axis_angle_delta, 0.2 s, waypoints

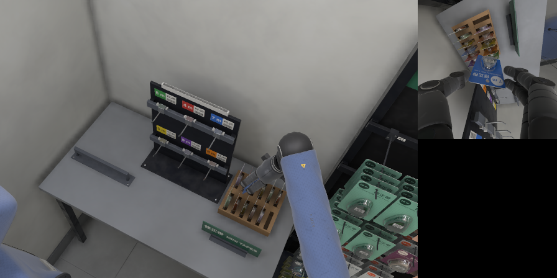R 738 -432 351, 16 26 -95, -92 39 -5, 70, tips 0 -47 176, 15 44 178, -15 47 178. Base. Camera 31 -493 1533, 53 20 -82, 45 -89 8

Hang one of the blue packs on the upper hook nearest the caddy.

position: -0.9 4.2 2.2; rotation: 0.06 0.03 -1.00 9.0; gripper: 5.5; thumb: 0.0 0.3 0.0; index: 0.0 0.0 0.0; middle: 0.0 -0.5 0.0
base: 0.0 0.0 0.0
